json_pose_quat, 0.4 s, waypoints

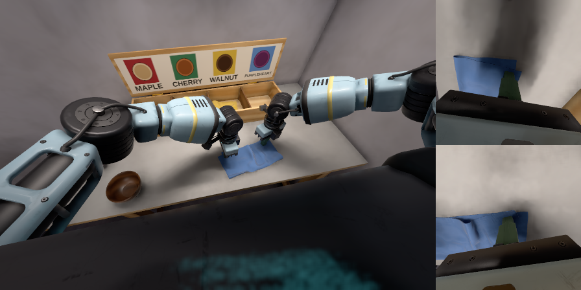R 481 -294 14, 0 0 -100, 31 -95 0, 0. L 452 -112 15, 0 -1 -100, 100 8 0, 0. Base. Head -12 55. Camera 147 -14 550, 56 -11 -82, -20 -98 0
{"right": {"position": [0.481, -0.294, 0.014], "rotation": [0.001, 0.988, 0.154, -0.001], "gripper": 0.000}, "left": {"position": [0.452, -0.112, 0.015], "rotation": [0.003, 0.678, 0.735, -0.003], "gripper": 0.000}, "base": [0.000, 0.000, 0.000], "head": [-0.201, 0.967]}

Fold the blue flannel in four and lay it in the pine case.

{"right": {"position": [0.478, -0.301, 0.013], "rotation": [0.003, 0.991, 0.136, -0.003]}, "left": {"position": [0.446, -0.107, 0.014], "rotation": [-0.003, 0.667, 0.745, -0.004]}}
